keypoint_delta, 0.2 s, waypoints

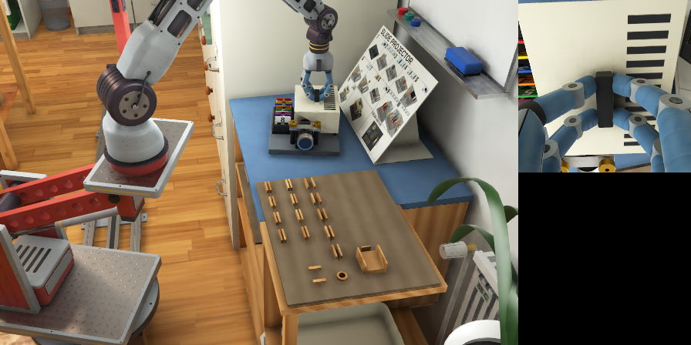R 177 796 1456, 2 100 1, 100 -1 -8, 10, tips 18 -13 146, 18 13 147, -18 13 146, -18 -13 146. Base. Camera 924, -1 61 79, 100 1 0

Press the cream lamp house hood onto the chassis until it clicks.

R500499500510499499490499501t500514493i499477489m500477489r500522489 B500500500
